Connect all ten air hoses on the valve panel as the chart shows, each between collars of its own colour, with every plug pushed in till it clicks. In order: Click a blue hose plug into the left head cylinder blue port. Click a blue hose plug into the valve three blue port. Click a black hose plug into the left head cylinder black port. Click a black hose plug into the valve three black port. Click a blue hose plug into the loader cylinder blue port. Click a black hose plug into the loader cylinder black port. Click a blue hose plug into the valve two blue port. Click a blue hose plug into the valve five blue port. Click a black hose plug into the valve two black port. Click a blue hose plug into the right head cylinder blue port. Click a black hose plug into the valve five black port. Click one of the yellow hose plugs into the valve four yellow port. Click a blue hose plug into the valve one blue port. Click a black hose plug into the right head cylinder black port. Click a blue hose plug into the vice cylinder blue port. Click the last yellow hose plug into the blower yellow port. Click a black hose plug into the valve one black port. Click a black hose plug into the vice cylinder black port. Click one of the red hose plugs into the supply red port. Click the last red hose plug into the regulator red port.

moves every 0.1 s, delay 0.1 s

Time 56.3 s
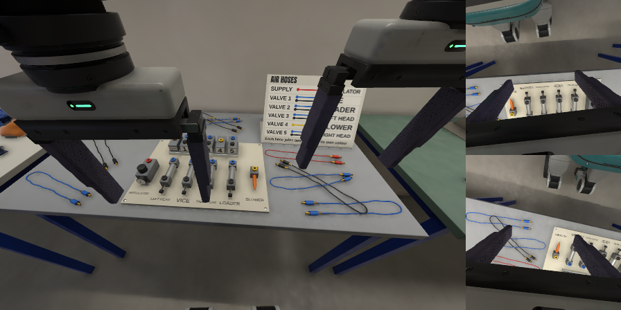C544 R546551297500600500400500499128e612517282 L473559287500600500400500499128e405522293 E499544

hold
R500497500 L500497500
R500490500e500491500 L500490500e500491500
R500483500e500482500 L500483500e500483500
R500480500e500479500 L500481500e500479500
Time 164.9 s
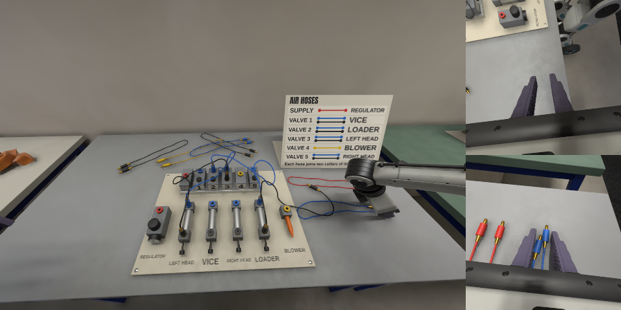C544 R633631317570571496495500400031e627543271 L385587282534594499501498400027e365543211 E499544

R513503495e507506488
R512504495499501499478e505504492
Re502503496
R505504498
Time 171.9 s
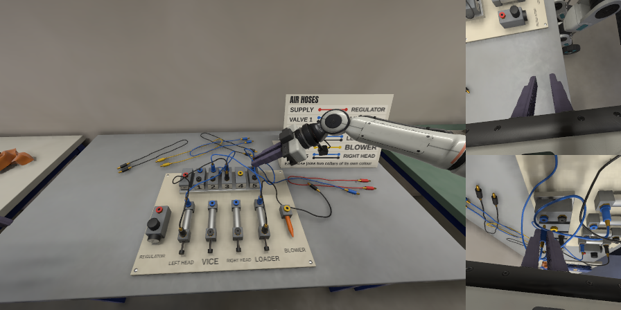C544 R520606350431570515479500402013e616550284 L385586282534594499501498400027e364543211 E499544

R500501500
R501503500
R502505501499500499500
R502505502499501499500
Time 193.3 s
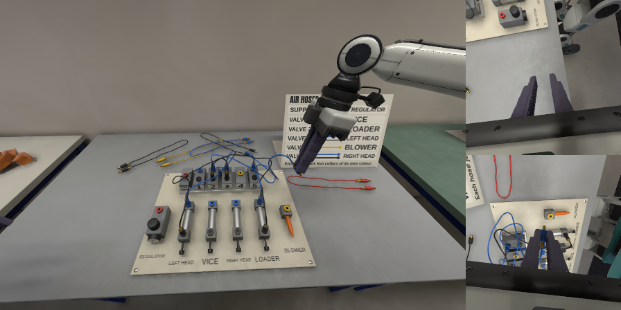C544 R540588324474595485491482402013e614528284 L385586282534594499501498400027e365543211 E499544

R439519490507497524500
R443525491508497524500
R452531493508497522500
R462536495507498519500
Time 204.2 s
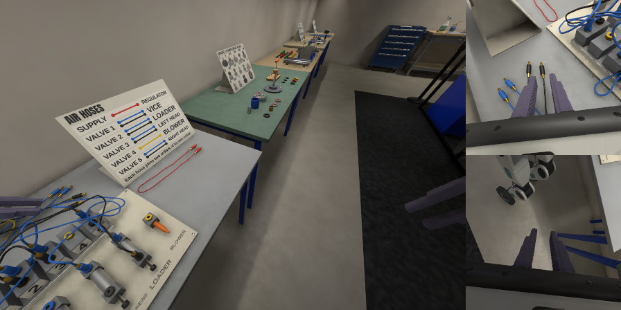C544 R602585288460592500461483590027e638546217 L350619314558571540557500418027e364547239 E499544

R535506491487530494500
R529505493489527495500
R520504495492520497500
R512502497495512498500
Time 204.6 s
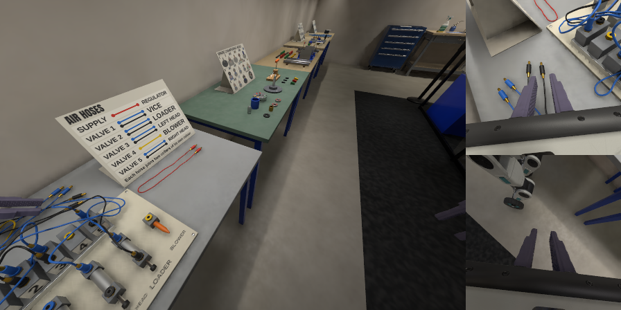C544 R614587285465594500496499600027e637547213 L350619314558571540557500418027e364547239 E499544

R505501499498506498500
hold
R500500500
hold
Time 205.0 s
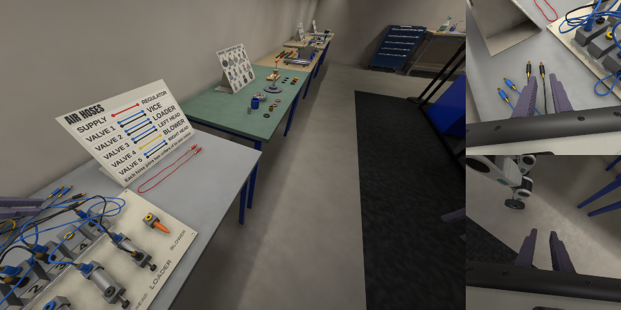C544 R614587284466594500499500600027e637547213 L350619314558571540557500418027e364547239 E499544

L501501501
L504504504500499500500
L509507507
L514511511500499500500
L518515515500499500500
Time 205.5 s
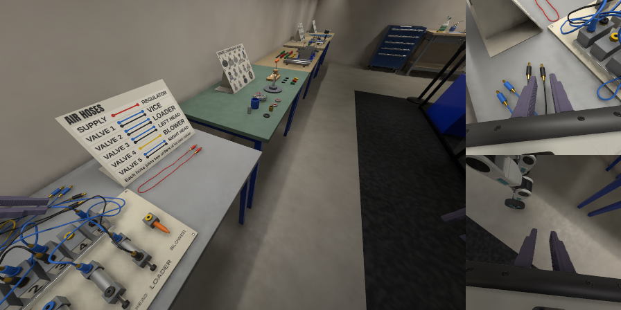C544 R614587284466594500499500600027e637547213 L355623318558571541558500418027e364548239 E499544

L517516514500498500500
L514515511
L509513507
L504512504
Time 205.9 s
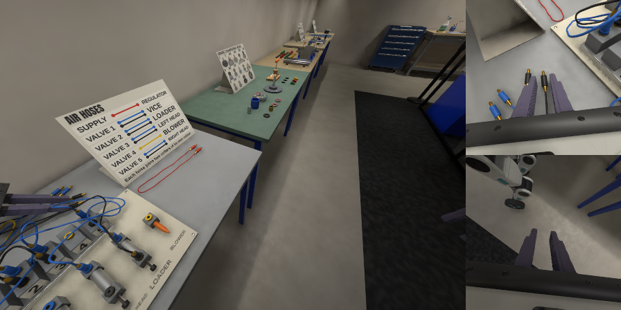C544 R614587284466594500499500600027e637547213 L361629322557571542559500419027e364549240 E499544

L501509501
L501506501
hold
hold
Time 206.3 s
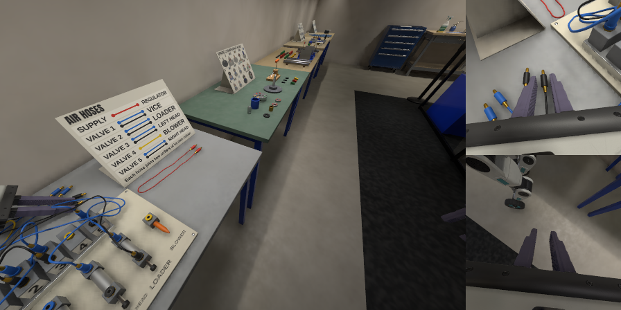C544 R614587285466594500499500600027e637547213 L361631323557571542559500419027e364550242 E499544

L500501500500500500473
hold
hold
hold
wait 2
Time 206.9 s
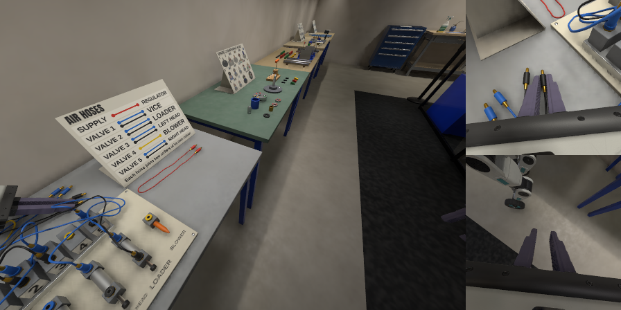C544 R614587285466594500499500600027e637547213 L361631322557570542559500419013e364550242 E499544

hold
hold
hold
hold
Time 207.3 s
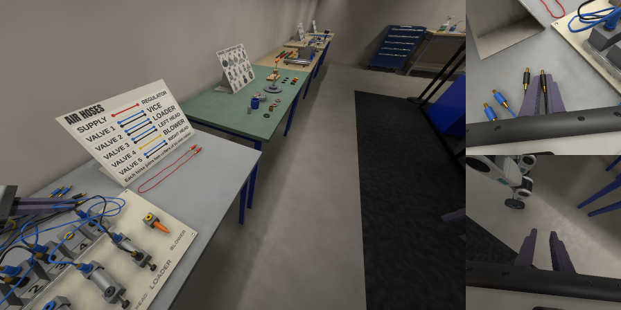C544 R614587285466594500499500600027e637547213 L361631322557571542559500419013e364550242 E499544

L500495500
L500487500501500500500
L500475500503502502500
L502467499506506504500
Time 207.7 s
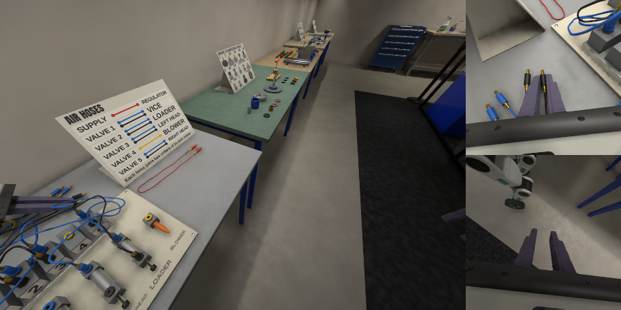C544 R614587284466594500499500600027e637547213 L361627322557570543559501419013e364548238 E499544

L503460499511512509500
L505457498515517513500
L507456496518520515500
L508457495520522517500
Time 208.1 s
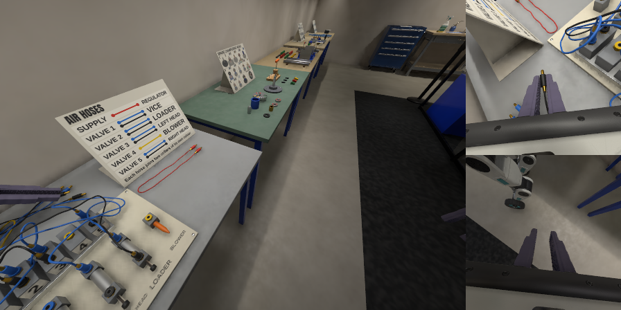C544 R614587284466594500499500600027e637547213 L363609322554571545539526412013e363542227 E499544

L510459494521523518500
L513461493521524518500e501498475
L516464492520523519500
L519467490519523519500
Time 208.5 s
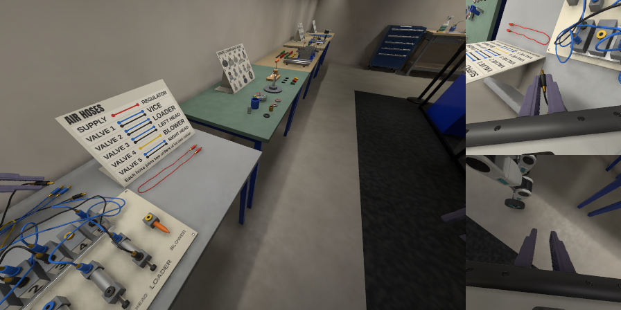C544 R614587284466594500499500600027e637547213 L368591319550571549495559420013e364540215 E499544

L522472488518523520500
L524477487518523520500
L526484485518524520500
L528490485518524521500
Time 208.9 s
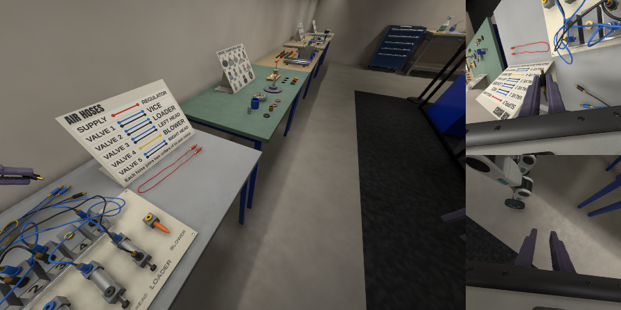C544 R614587285466594500499500600027e637547213 L378580313545572553450570449013e366540204 E499544

L528499485517523521500
Re500499500 L528507485516523521500e510509476
L526514485516523522500
L523520487516524522500
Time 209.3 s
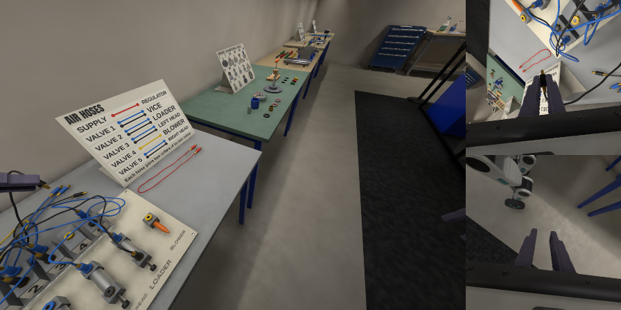C544 R614587284466594500499500600027e637546213 L390580306540572557417555490013e371543193 E499544

L520526489515524523500
L517529491515523523500
L513531493513520521500
L509533494511517518500e507508491
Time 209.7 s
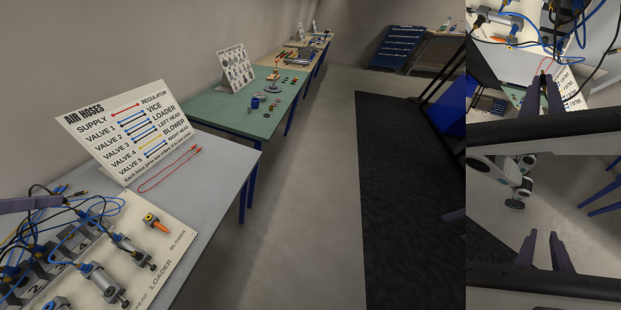C544 R614587284466594500499500600027e637546213 L398592302536571560407520532013e375546185 E499544

L505532496508512513500
L502528498504507507500
L501521499501503503500
L500513499
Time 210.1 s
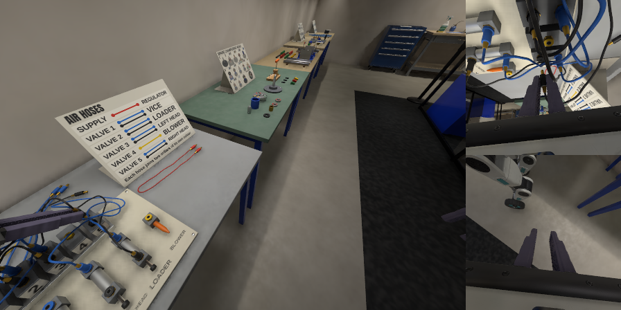C544 R614587285466594500499500600027e637546213 L401606300534571562412501548013e376548184 E499544

L500506499500500501500
hold
hold
hold
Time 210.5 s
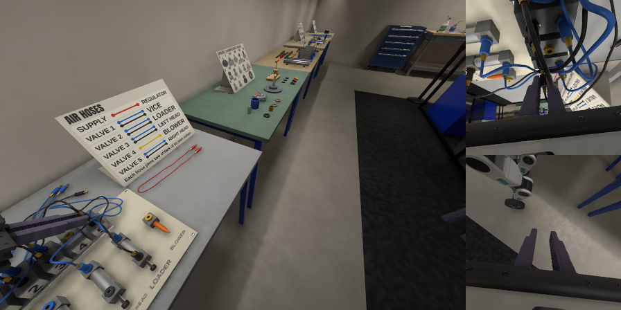C544 R614587285466594500499500600027e637546213 L401608300534571562412500548013e376547184 E499544

hold
L500501500
L499502500
L499504500
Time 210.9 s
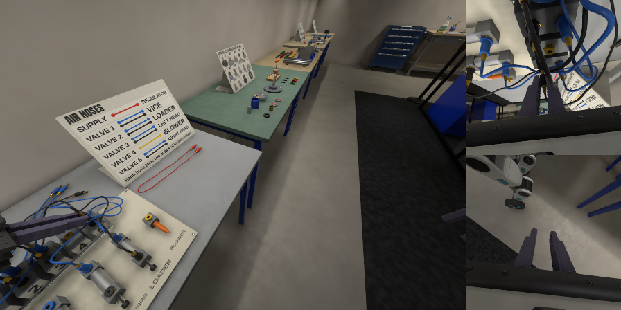C544 R614587284466594500499500600027e637546213 L401608300534571562412500548013e376548184 E499544

L500505500499500500500
L500505500
L500506500
L500506500
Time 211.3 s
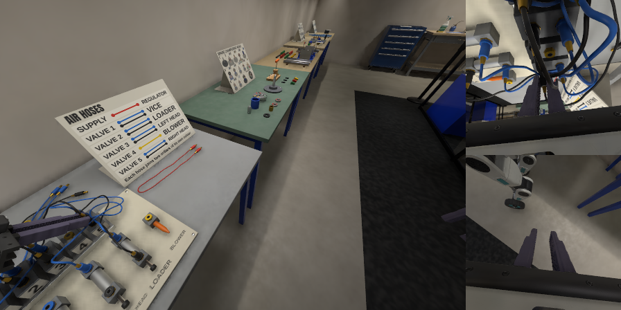C544 R614587285466594500499500600027e637546213 L401610300534571561412500548013e375547185 E499544

L500507501500500500500
L500508501
L500508500
L500510500
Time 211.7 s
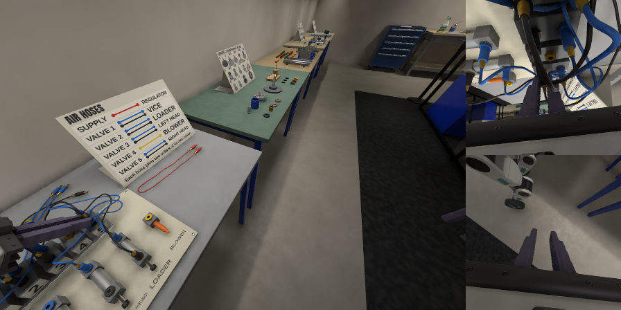C544 R614587285466594500499500600027e637546213 L400612301534570562412500548013e375548186 E499544

L500512500
L500513500e498503504
L499501501498500500500e498498502
hold
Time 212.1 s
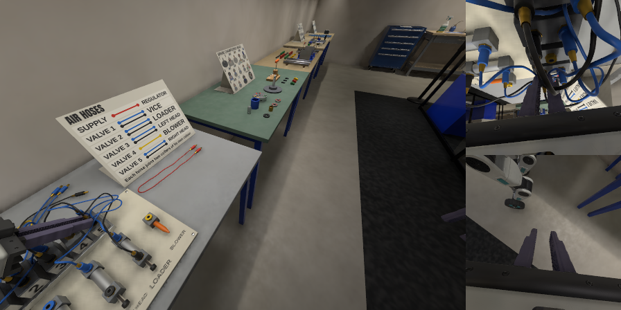C544 R614587285466594500499500600027e637547213 L401613301534570563412500548013e375548185 E499544

hold
L499498501501500501500
hold
hold
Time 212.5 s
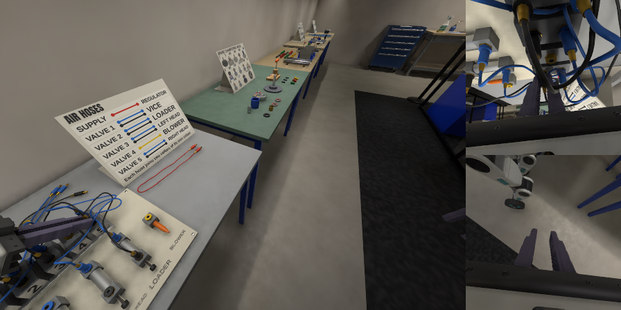C544 R614587285466594500499500600027e637546213 L401613300534571561412501548013e375547186 E499544

L500500500500500500500
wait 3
L500500500500500500514
hold
hold
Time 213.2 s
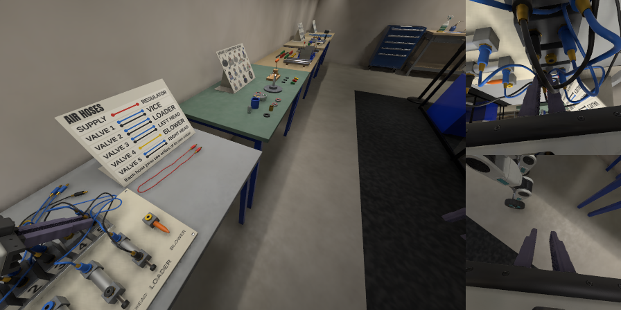C544 R614587285466594500499500600027e637546213 L401613300534571561412501548013e375547186 E499544

hold
hold
hold
L499499499
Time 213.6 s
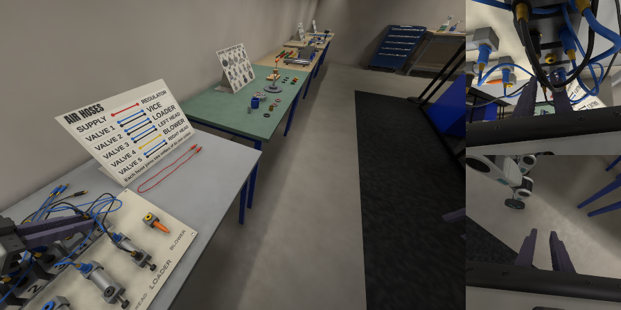C544 R614587284466594500499500600027e637546213 L401612300534571561412501548027e375547186 E499544

L497493496
L495486492
L493478487499500501500
L489471484495499501500
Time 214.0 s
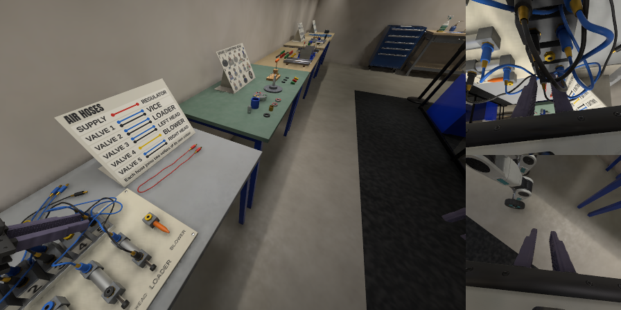C544 R614587284466594500499500600027e637546213 L399608298534571561412501548027e378546181 E499544

L484465482489499501500
L477463480484499502500e493489509
L470465478478498503500
L463470475474497504500
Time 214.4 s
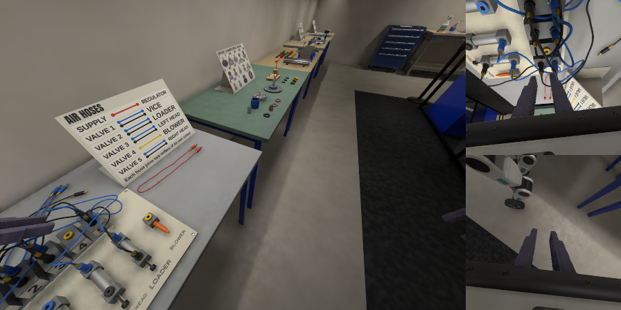C544 R614587285466594500499500600027e637546213 L388591288529585543411508544027e376541184 E499544

L457479471472497506500
L452489468472497507500
L449499466472496507500
L448508465472496508500e489486532
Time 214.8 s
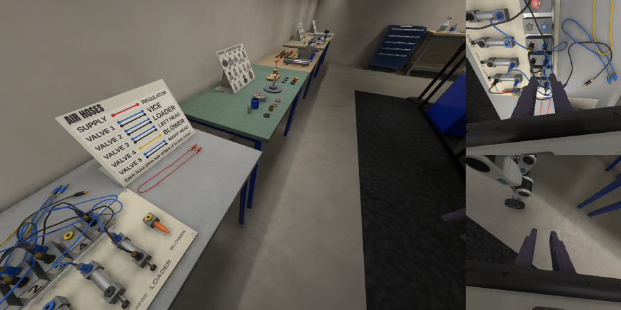C544 R614587284466594500499500600027e637546213 L371585275521597511408516536027e369533198 E499544

L449516466472496510500e493478530
L451523468473496511500e494480531
L453529469474497512500e492495533
L457534471474497512500
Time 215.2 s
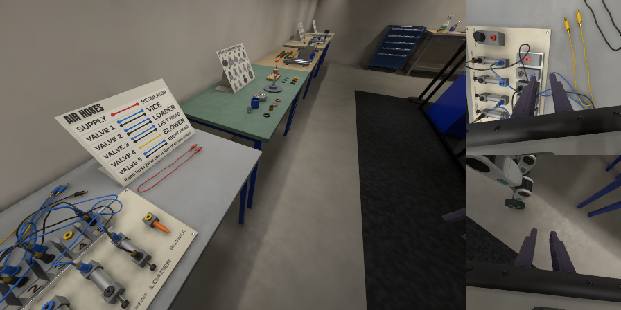C544 R614587284466594500499500600027e637546213 L348592261508595471404515523027e366527211 E499544

L462539475475497513500
L468542479477498513500
L476540484481499511500
L484534490486500509500
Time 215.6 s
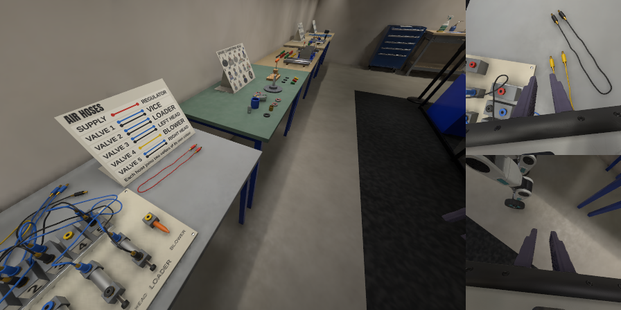C544 R614587284466594500499500600027e637546213 L333609250495579439401505515027e363537225 E499544

L491524494491500506500
L496515498496500504500
hold
L500502500
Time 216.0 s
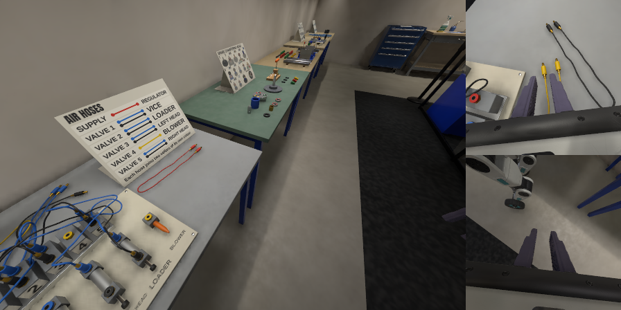C544 R614587284466594500499500600027e637546213 L330618248490571430401500514027e363543230 E499544

hold
hold
L499504494
L498508488499499499500
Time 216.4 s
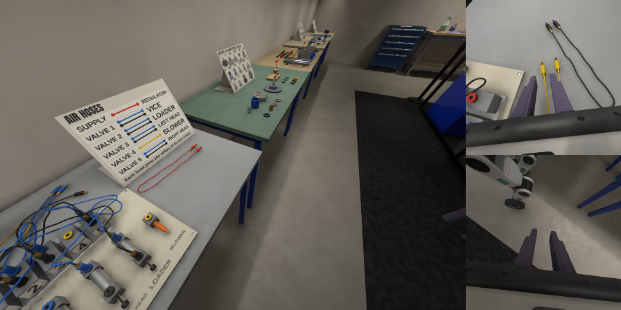C544 R614587284466594500499500600027e637546213 L330618247489571431401499515027e363542229 E499544

L497513482
L497516478500499500500
L497516478500498500500
L498516482
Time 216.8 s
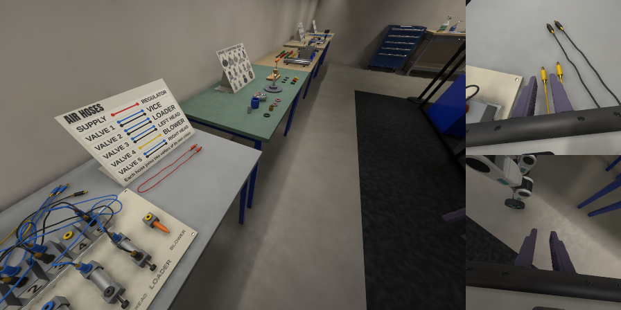C544 R614587285466594500499500600027e637546213 L329624239491570430401500513027e363540227 E499544

L498514488
L499512494
L500509498
L500506499
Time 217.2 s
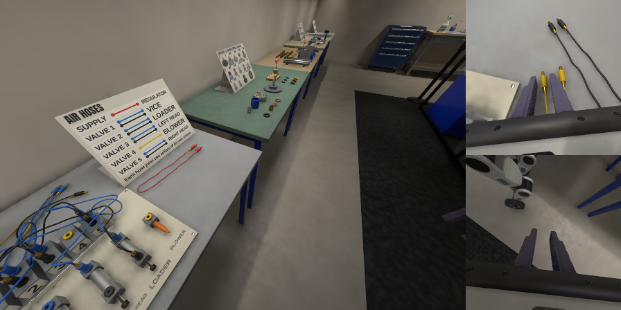C544 R614587285466594500499500600027e637546213 L328630235492570429401500512027e363541227 E499544

L500503500
L500502500
hold
L500502500500500500473
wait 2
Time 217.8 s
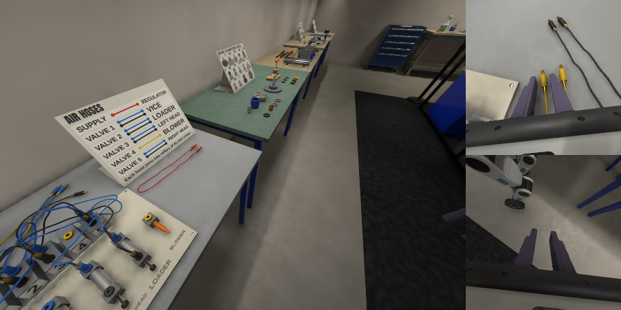C544 R614587284466594500499500600027e637546213 L328631235491570429401500512027e363541227 E499544

hold
hold
hold
hold
hold
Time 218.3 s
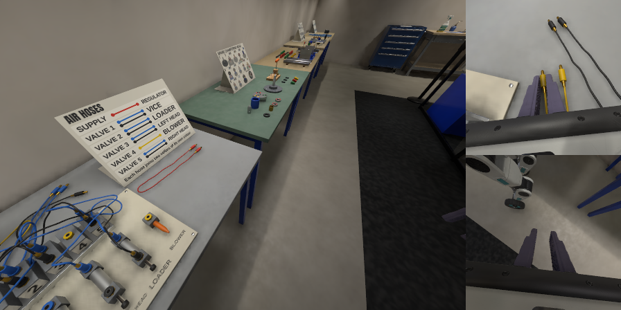C544 R614587284466594500499500600027e637546213 L328631235491570429401500512012e363541228 E499544

L500495500
L500487500500500499500
L501475501500502497500
L503465503500504493500
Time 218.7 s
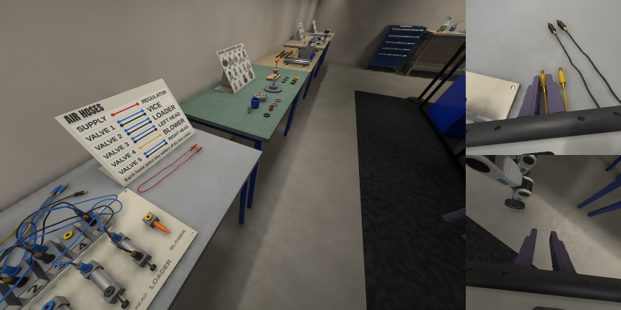C544 R614587284466594500499500600027e637546213 L328625235492571430401502513012e363538226 E499544

L506457506501507487500
L510452509502510480500
L514449513503512476500
L518450516504513474500e502488499
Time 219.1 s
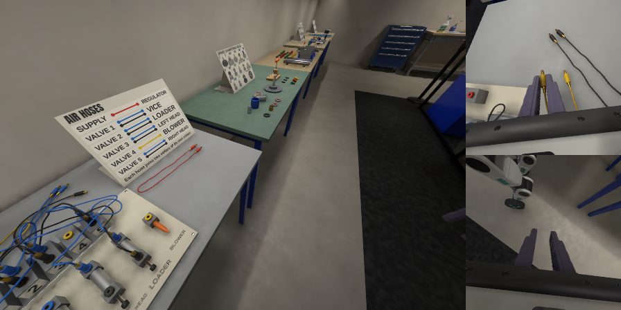C544 R614587285466594500499500600027e637546213 L332604239502574433408528528012e364531221 E499544

L520458517504513475500e504477508
L521467518504513478500e505472514
L524471522506513478500e507471516
L530471528509514475500e509471519
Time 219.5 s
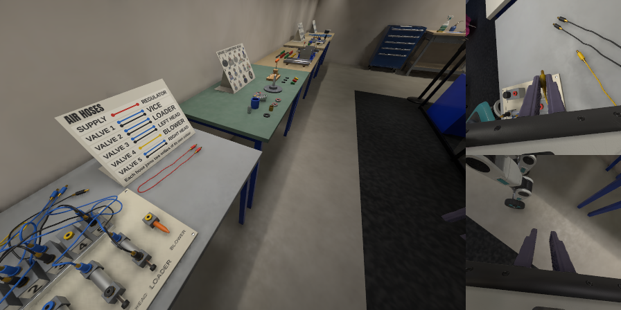C544 R614587284466594500499500600027e637546213 L344586249517576438436557552012e366519226 E499544

L536473534511516473500e510474521
L540480538512517473500e509481521
L541487539514517473500e507488520
L542496539516517473500e506491520
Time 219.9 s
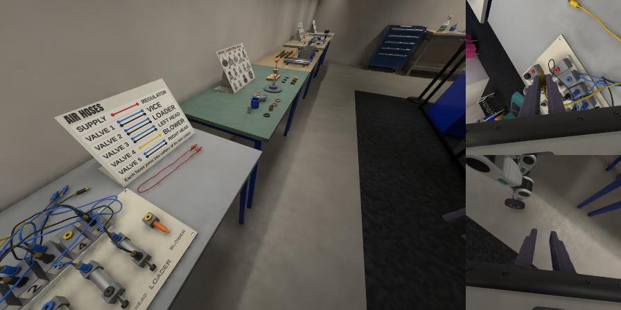C544 R614587284466594500499500600027e637546213 L359578264531577444473563573012e370510235 E499544

L542504539517517473500e502501517
L541512538518517474500e495515513
L539519536520516476500e492522509
L535526533521516477500e492525508
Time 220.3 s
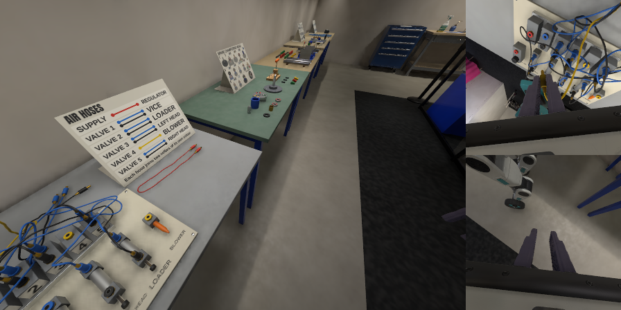C544 R614587284466594500499500600027e637546213 L378583280547575454518543588012e370514242 E499544

L531532529521515478500e492528508
L524538524520513481500e493528507
L517539517517510485500e496523506
L509536510512506490500e498517506
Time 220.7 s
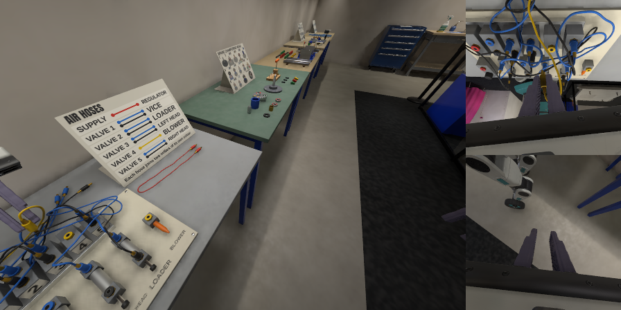C544 R614587284466594500499500600027e637546213 L389598291559571463546508589012e368525248 E499544

L504530505507503495500e499512505
L501521502e500506503
L500512500e500503503
L500505500501499500500
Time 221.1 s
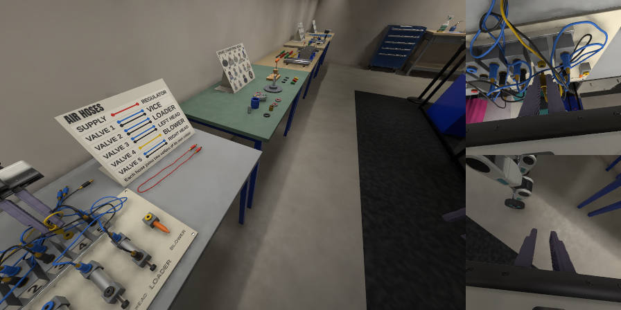C544 R614587285466594500499500600027e637546213 L390607292562571465549501587012e368528250 E499544

hold
L499501499500500500500
hold
L500500500
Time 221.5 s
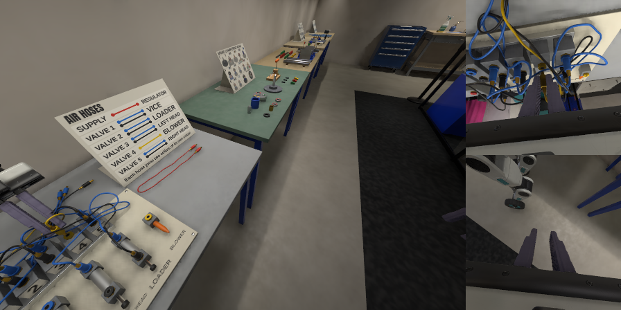C544 R614587284466594500499500600027e637546213 L390608292562571466548500588012e367528250 E499544

hold
L500501500
L500503501
L500505501
L500505500
